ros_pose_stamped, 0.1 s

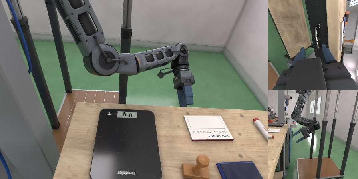R 441 512 838, 83 12 -55, 55 1 83, 59. Camera 940 250 1339, -75 7 -66, 2 100 8
pose: {position: {x: 0.4409, y: 0.5122, z: 0.8381}, orientation: {x: 0.599, y: 0.644, z: 0.370, w: 0.298}}
gripper: {position: 0.0587}

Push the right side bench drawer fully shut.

finished: true
